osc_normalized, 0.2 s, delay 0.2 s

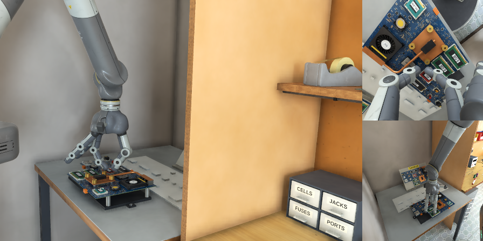R 465 -124 83, -1 0 -100, -26 97 0, 8, tips 0 -17 176, 30 125 157, 0 15 178, -30 124 158. Base. Camera -464 -777 437, 90 40 -18, 41 -91 4

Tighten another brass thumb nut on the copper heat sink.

[-0.002, -0.004, 0.001, 0.000, 0.000, 0.000, 0.90, 0.000, 0.000, 0.000, 0.000, 0.000, 0.000, 0.000, 0.000, 0.000, 0.000, 0.000, 0.000, 0.000, 0.000, 0.000]
